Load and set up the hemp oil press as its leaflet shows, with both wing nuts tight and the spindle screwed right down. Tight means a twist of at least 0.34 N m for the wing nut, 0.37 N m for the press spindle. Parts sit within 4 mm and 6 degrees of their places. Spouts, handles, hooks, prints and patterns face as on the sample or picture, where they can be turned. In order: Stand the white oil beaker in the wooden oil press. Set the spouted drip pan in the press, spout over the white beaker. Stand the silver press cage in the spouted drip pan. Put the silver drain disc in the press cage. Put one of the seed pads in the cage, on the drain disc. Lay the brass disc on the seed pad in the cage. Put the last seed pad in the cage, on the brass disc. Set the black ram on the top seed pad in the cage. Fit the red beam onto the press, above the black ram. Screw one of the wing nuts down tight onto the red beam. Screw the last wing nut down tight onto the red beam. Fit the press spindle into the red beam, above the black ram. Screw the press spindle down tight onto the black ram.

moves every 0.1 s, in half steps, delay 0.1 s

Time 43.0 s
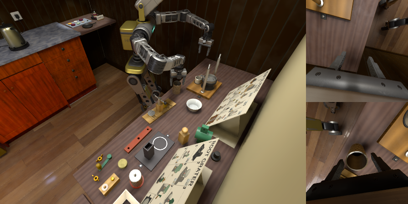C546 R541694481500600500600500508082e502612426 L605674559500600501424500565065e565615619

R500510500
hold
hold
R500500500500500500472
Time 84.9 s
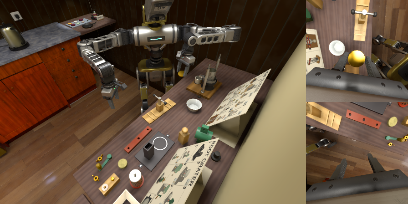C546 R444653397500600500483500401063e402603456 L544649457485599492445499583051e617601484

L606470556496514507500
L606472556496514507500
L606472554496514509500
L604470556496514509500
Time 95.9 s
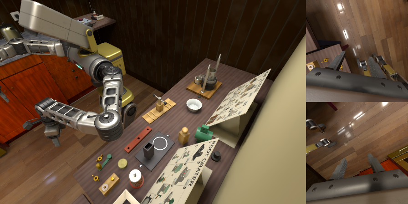C546 R277654401500600500414500448063e296603472 L380663349478597495470498595069e460608327

B500500508
B499500518
B500500528
R502500496 B500500538
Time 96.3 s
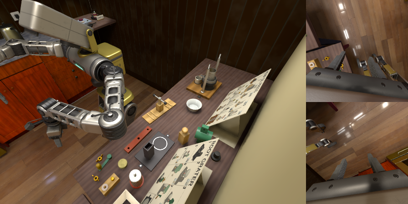C546 R279653398500600500416500446063e295603468 L382663348478597494467499594069e463608328

L502500499 B501500547
B501500555
B500500561
B500500567
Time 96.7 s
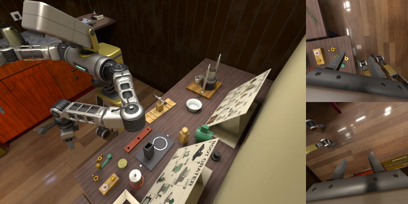C546 R289653375500600500426500433063e293603450 L399663344479597490452499588069e480608336

R502500499 B500500572
L502500499 B500500576
B500500578
B500500578
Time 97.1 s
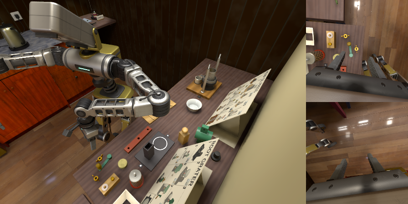C546 R309654348500600500443500418063e296603423 L424663342482597486434498575069e503608352

B500500577
B500500576
B500500573
B500500568
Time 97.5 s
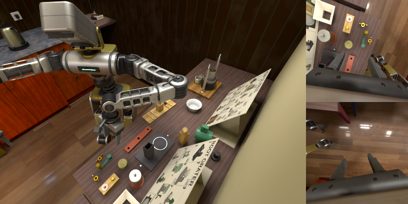C546 R336654325500600500464500407063e305603394 L449663347486597482418498557069e523608376

B500500562
B500500555
B500500548
R498498500 L498500500 B500500539
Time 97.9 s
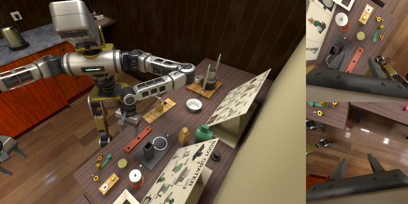C546 R360654312500600500482500402063e318603373 L467663354489597479409498541069e536608398

B500500530
R498500501 B500500520
B500500510
R496500501 L498500499
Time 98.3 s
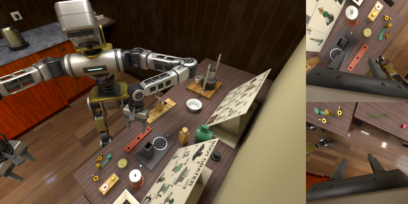C546 R371653308500600500490500400063e326603364 L474663359491597479406498533069e540608409

hold
R500500500
hold
hold
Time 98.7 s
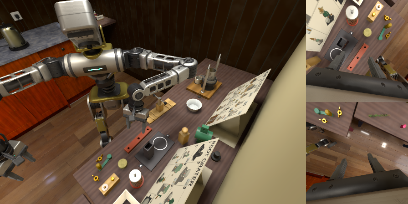C546 R371653308500600500490500400063e326603364 L474663359491597479406499533069e540608410

hold
L485518483500492500500
L467536464500484500500
L452554447499478497500
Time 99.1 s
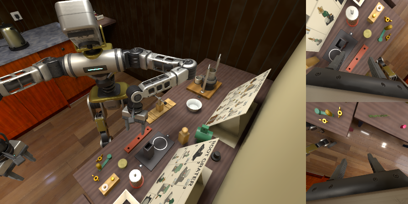C546 R371653308500600500490500400063e326603364 L472666356492597478404498529069e539609408

L442564438499474497500
L437572434498472499500
L439578434496470499500
L452582447496472499500
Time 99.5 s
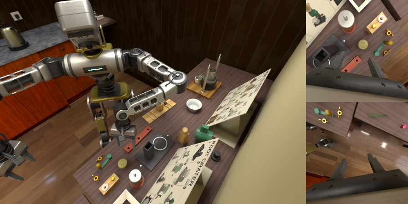C546 R371653308500600500490500400063e326603364 L459680342498597477400500509069e526615391

L466582462496476501500
L482576477496484501500e466538483
L492562491498490499500e478526491
L499542497
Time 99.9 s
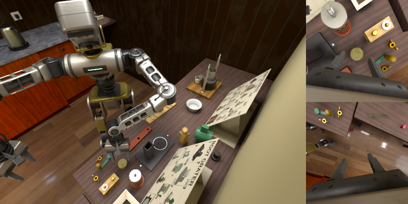C546 R371653308500600500490500400063e326603364 L453697335502597475400500494069e514625382

L501524498
L502512501
L500504500
hold
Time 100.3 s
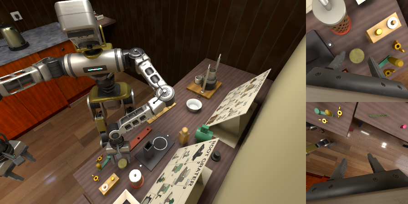C546 R371653308500600500490500400063e326603364 L452702335502597475400500492069e512628382

L500500500
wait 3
L501514498
L499528497
L498528499499500502500
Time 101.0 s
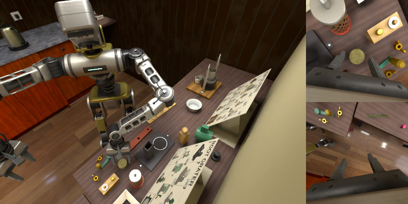C546 R371653308500600500490500400063e326603364 L453703335502597474400500492069e512629382

L500518500
L500510500
L500504500
hold
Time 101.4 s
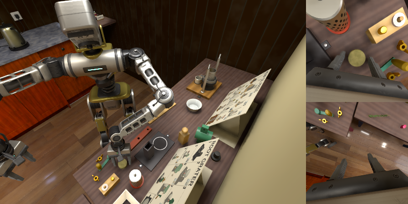C546 R371653308500600500490500400063e326603364 L452708335501597474400499492069e511631382

L500498500500500500476
hold
L500500500
hold
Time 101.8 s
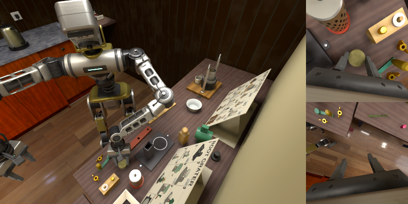C546 R371653308500600500490500400063e326603364 L452708335501597474400499492048e511631382

hold
L500500500500500500496
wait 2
L500480500500498500500
L502458501502492501500
L506436506503484503500
L516424516505478506500
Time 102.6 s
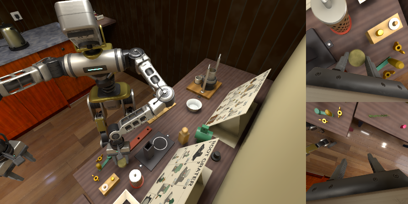C546 R371653308500600500490500400063e326603364 L453702335502597475401499488048e512629382

L533424534505472506500
L551434552506468506500e554460534
L567446567506466506500e567470553
L578458579507466504500e574480570
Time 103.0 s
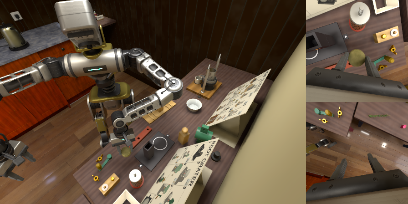C546 R371653308500600500490500400063e326603364 L461686344502598479406495466048e521621387

L585464584507464504500e573480582
L585464584507464504500e573476594
L584464585507466504500
L586464586507466504500
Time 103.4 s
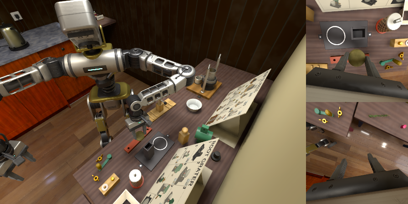C546 R371653308500600500490500400063e326603364 L480677362504599484419493442048e537616405

L586464586506464502500
L586464586506464502500
L586464586508464502500
L584464585506464502500
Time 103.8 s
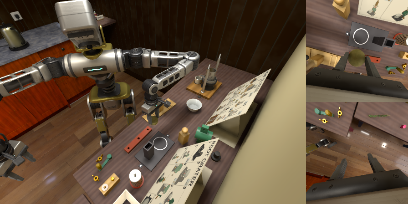C546 R371653308500600500490500400063e326603364 L499669381505599489437494422048e548613433

L584464585506466500500
L586464586506466500500
L587464584506464500500
L587464584506464500500e456518612
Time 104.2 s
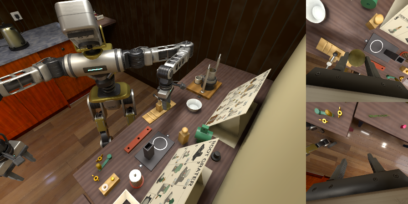C546 R371653308500600500490500400063e326603364 L517661400506600494460497408048e546613465

L586464586506464500500e451516602
L586464586504464499500e446486590
Re500498500 L586464586505464497500e440450582
L588462587505464497500e439432567
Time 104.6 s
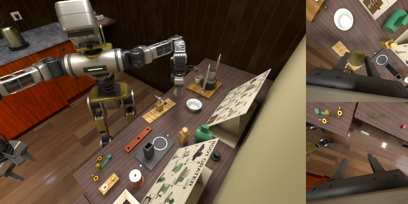C546 R371653308500600500490500400063e326603364 L536653419507600499487500401048e535614488

L589462585505466497500e448452551
L587462584506466495500
L585464584506464495500
L584464585504464495500
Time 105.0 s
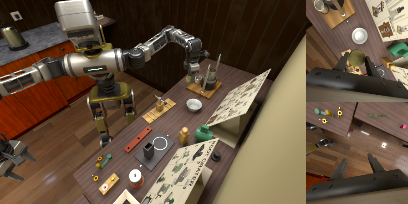C546 R371653308500600500490500400063e326602364 L555645438508600505514504401048e524604500

L584462585504466495500e487490508
L584462585504466495500e498490499
L587464584504464495500e498464493
L587464584504464493500e502454486
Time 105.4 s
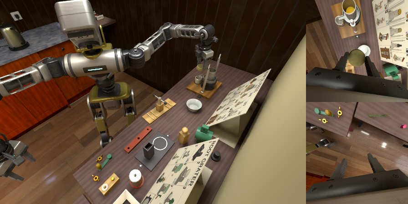C546 R371653308500600500490500400063e326602364 L574636457509599509540505408048e520601502

L585464584504466493500
L585466582504466493500
L580478578505466491500
L571494569505466491500
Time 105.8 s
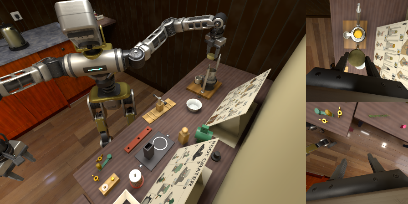C546 R371653308500600500490500400063e326603364 L590629473509599514561505421048e523593498

L553526552505466491500
L537562535505466491500
L519592519505466491500e506540508
L506606506502470492500
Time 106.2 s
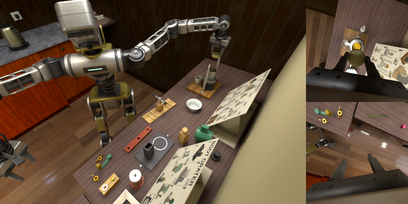C546 R371653308500600500490500400063e326603364 L602637486511597520581503442048e527594493

L502596501502478494500
L500576500501484496500
L501550498501490498500
L501526498
